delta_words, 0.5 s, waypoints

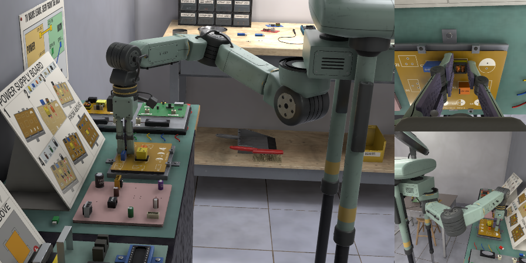R -179 625 1461, 0 100 0, 7 0 100, 21. Base. Camera 669, 1 37 93, 100 -2 0

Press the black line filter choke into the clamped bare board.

R tipaway 0 open 15
